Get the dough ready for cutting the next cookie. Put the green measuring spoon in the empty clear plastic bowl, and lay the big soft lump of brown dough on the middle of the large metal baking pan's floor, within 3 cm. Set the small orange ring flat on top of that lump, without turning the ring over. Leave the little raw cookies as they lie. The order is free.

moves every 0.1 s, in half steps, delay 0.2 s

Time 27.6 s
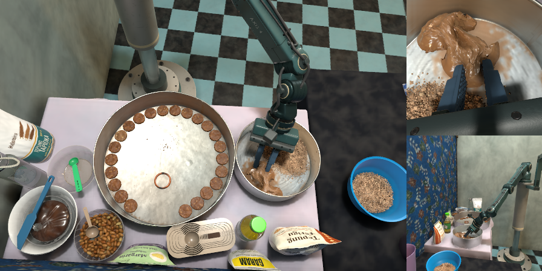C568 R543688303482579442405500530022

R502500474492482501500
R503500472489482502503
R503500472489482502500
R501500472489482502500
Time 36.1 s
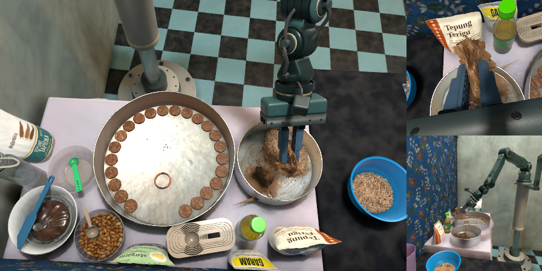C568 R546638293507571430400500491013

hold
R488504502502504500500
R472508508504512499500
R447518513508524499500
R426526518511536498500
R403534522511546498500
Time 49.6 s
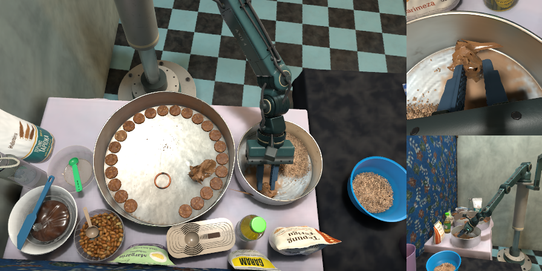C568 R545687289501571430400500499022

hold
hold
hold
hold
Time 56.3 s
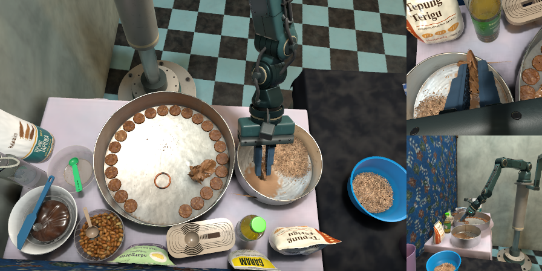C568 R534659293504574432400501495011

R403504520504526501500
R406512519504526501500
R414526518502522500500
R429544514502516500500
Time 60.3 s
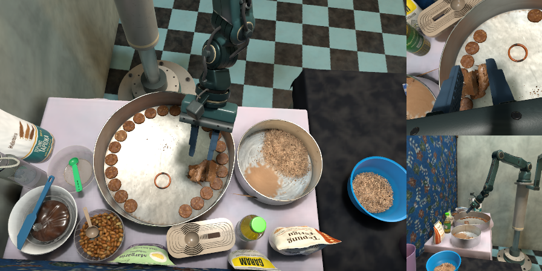C568 R501653301486577438403500523030

R513506508510504491500
R526512516521506483500
R536518524532510477500
R546522530539514470500
R551524537546518469500
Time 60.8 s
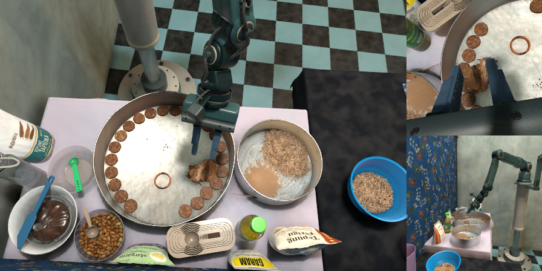C568 R504655302488581443403503525030

R552524539548518469500
R552522539549518472500
R552522539551520472500
R552520539551520474500
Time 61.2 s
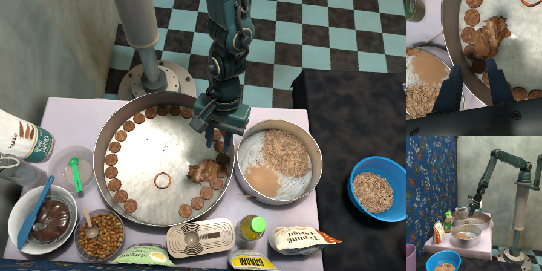C568 R513659309500595469408513538030

R552518539551520476500
R552518539552520478497
R549516537550518480500
R545514534545516483500
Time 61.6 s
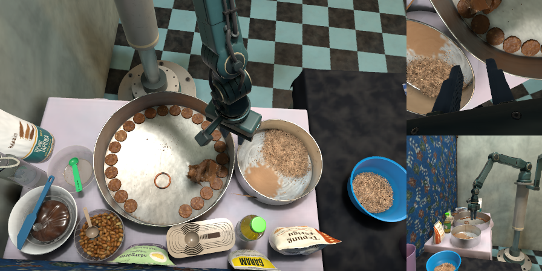C568 R523663317515599501416512554030

R532510526535512488500
R522506516523508494500
hold
R504502503
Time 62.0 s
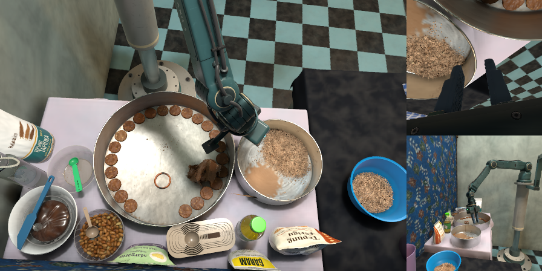C568 R531665323526593528423502564027

R500500500500500498500
hold
hold
hold
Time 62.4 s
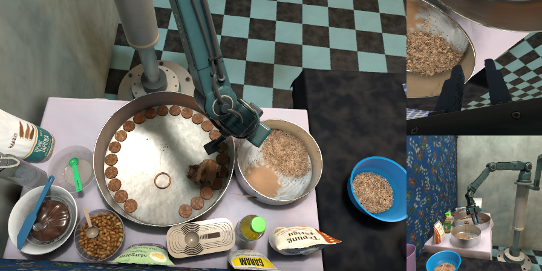C568 R533666324527591532424500565027

hold
R500512500
R500524502500500500497
R500540502
R500548500
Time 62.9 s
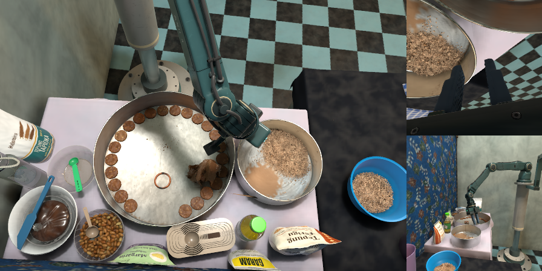C568 R532667324528591532424500565027

R500548500
R500536500
R500520500
hold
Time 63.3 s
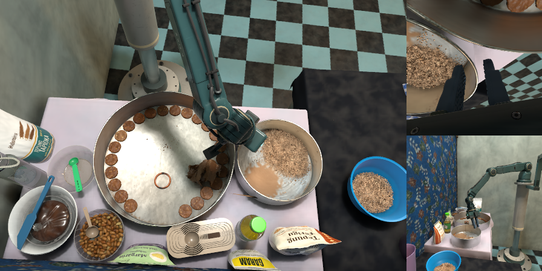C568 R532675324528591532424500565024

hold
R500498500500500500476
hold
hold
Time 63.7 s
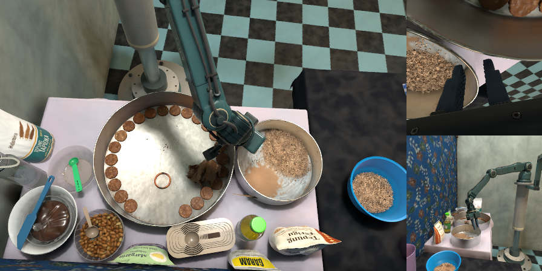C568 R532677324528591532424500565014

hold
R502500500500502500500
R508500503500508500500
R513500508500518500500
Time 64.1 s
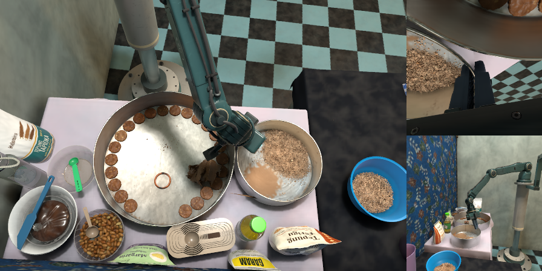C568 R532677324528591532424500565004

R518500513500526500500
R520500515500528500500
R521500518500530500500
R524500516500530500500
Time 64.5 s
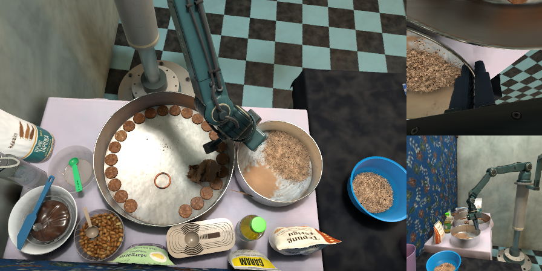C568 R535677326531591529433500574004

R526500514500530500500
R526500513500530500500
R526500513500530500500
R527500511500530500500
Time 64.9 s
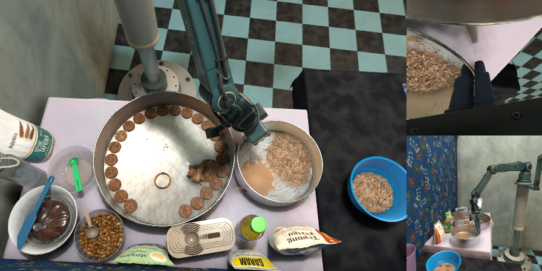C568 R539677329536591522449500586004

R525500508500530500500
R527500509500530500500
R527500507500530500500
R530500505500530500500
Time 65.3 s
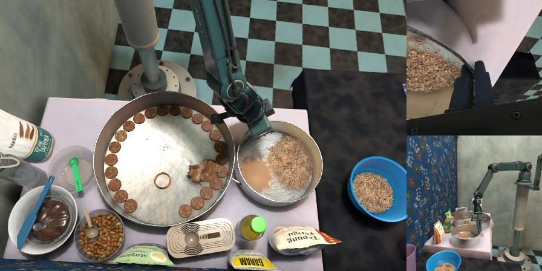C568 R544677331540591514468500595004

R528500503498530500500
R528500503498530500500
R528500501500530500500
R529500499500530500500
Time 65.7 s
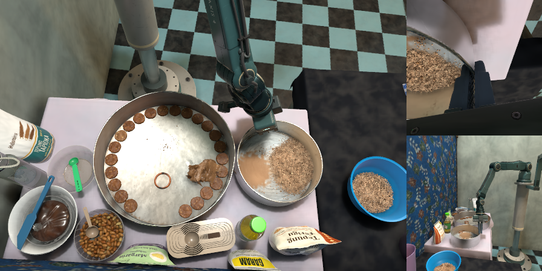C568 R550677332542591505488500599004

R529500499500530500500
R527500496500530500500
R527500494500530500500
R528500492500532500500
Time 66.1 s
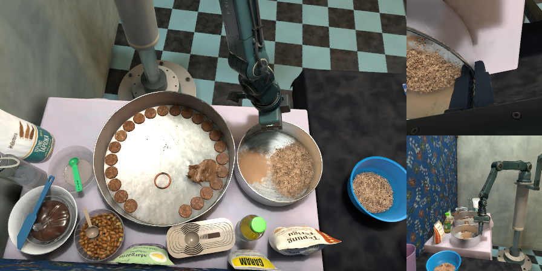C568 R555677332542591497508500600004

R528500492498532500500
R528500490498530500500
R526500488500530500500
R527500486500530500500
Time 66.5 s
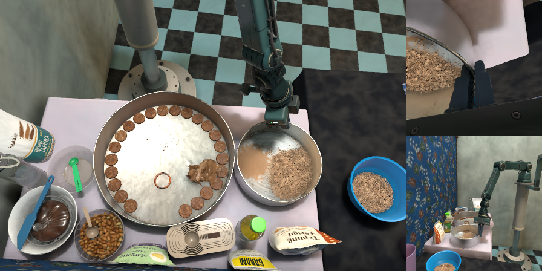C568 R560677331541591488529500596004

R524500488500530500500
R522500488500530500500
R520500487498528500500
R518500487498524500500
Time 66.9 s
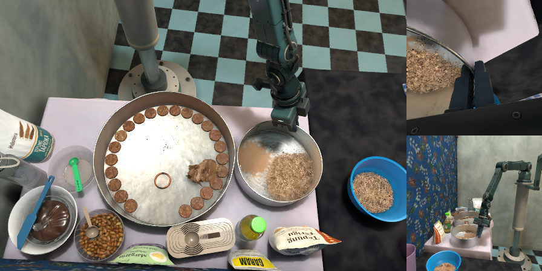C568 R566677329537591481547499588004

R512500492498514500500
hold
hold
hold
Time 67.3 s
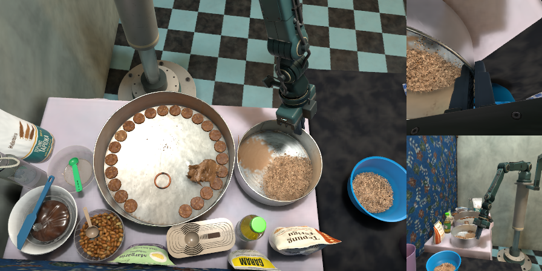C568 R568677327534591475559500581004

hold
hold
hold
hold
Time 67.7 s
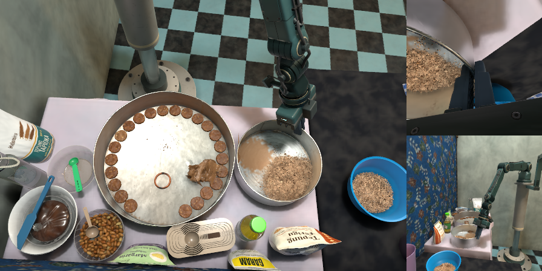C568 R568677327534591475559500581004

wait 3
R502498500500500500522
hold
hold
R500500500
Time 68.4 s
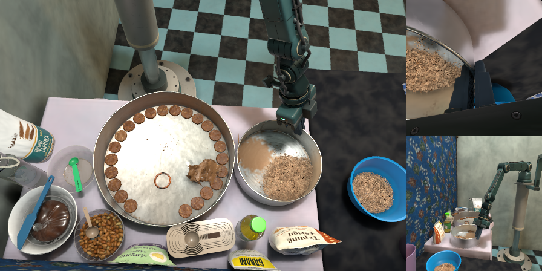C568 R568677327534591475559500581004

hold
hold
hold
R500492500
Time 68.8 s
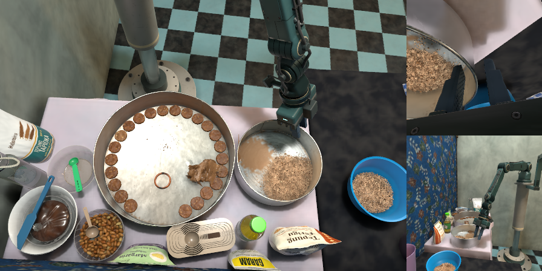C568 R569677327534591475559500581026

R500480500
R496460497502506498500
R491444494509518497506
R479448490517538497500
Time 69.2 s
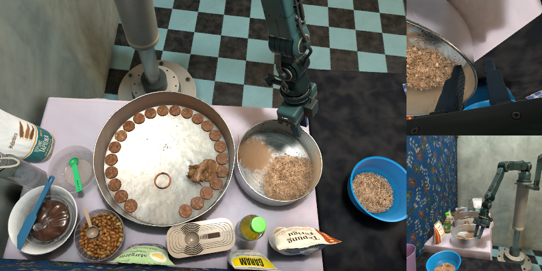C568 R568674327534591475559500581026

R468466486527560496510
R459488481533580495500
R455498478536590494515
R455502480535592496500
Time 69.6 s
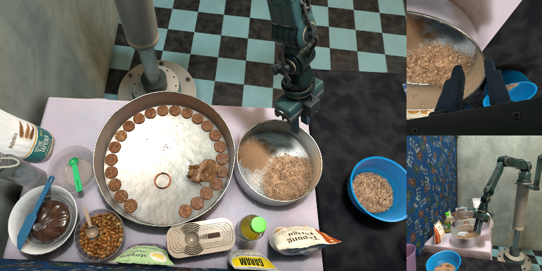C568 R564666325530593478579489560035

R453502478533594497504
R453502478531594499500
R453504480526594500505
R453504480524596502500
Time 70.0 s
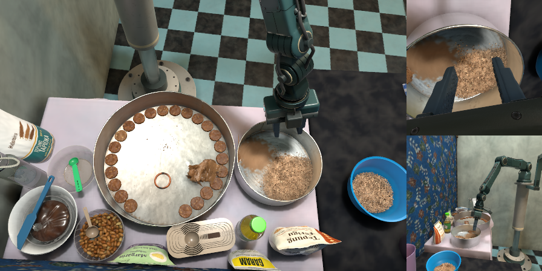C568 R555666320520597484598480500045

R455502480522598504505
R455500478520596503500
R455500478517596505504
R453502478515596509500
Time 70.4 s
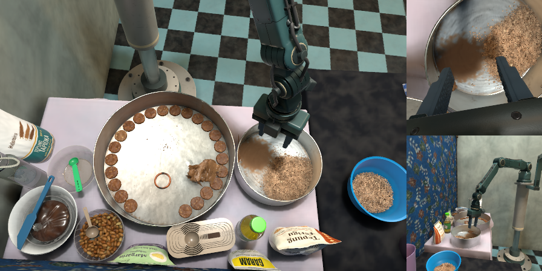C568 R546667316510599490578486438055

R453502480512598510504
R457502481510594512500
R459500481506588511500
R468500486505570509500
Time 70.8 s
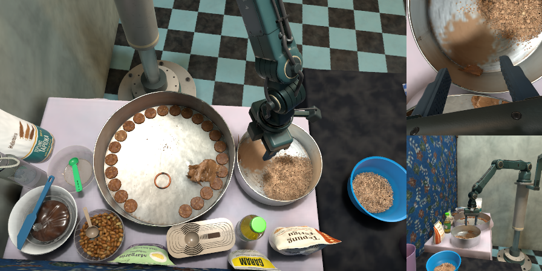C568 R538667312500600497526497403063

R477500490503548507500
R489500494501526504500
R494502497
hold
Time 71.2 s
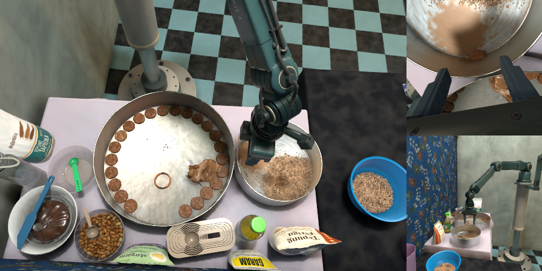C568 R532667309494600501483500401063

R500500500500500500500
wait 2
R500510500
R498522500500498500496
R498544500
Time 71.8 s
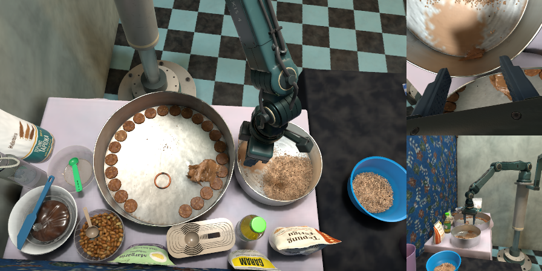C568 R532667309493600501481500402063

R499558496500496500493
R496570497
R496568497
R496560499
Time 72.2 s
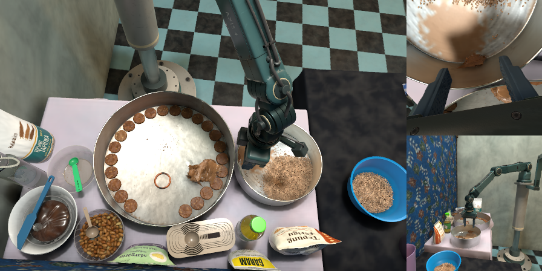C568 R531676309493600501483500402056

R498548500
R498536500498498500500
R498526500498498500493
R498514500
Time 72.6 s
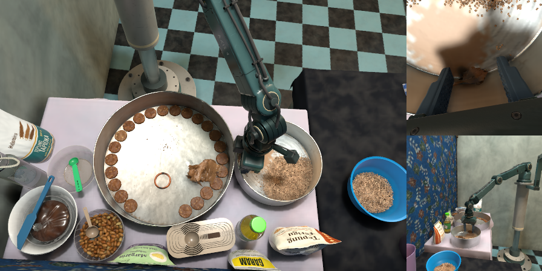C568 R531686309493600501483500401056

R496506501500500500486
hold
R496500501500500500492
R496500499
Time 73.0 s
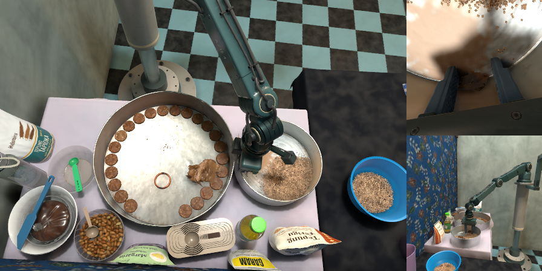C568 R530689309493600501484500401042

R496500499500500500494
R496500501
R496500501500500500492
hold
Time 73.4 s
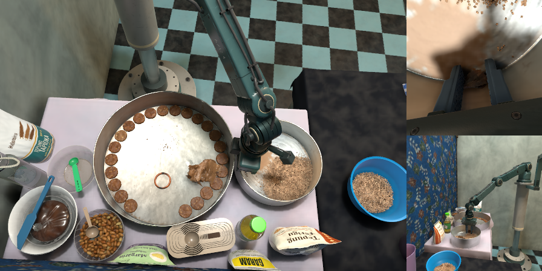C568 R529689309493600501484500401028

R496500501
hold
R498500500500500500494
hold
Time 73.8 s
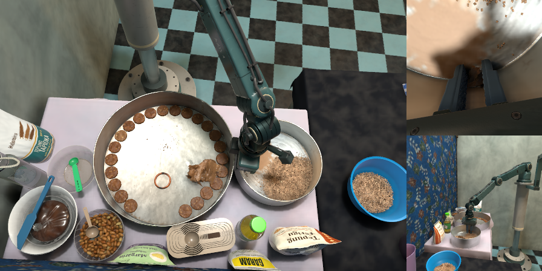C568 R529689309493600501484500401020

hold
hold
R498500500500500500497
hold
hold
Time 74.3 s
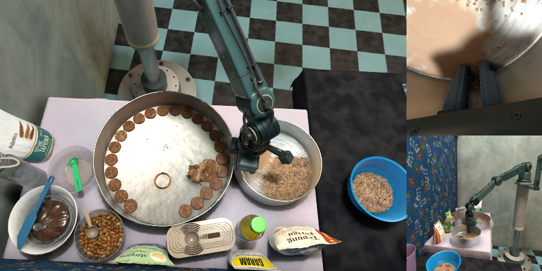C568 R529689309493600501484500401014

hold
R502496500
R504490501
R506482499
R508478499
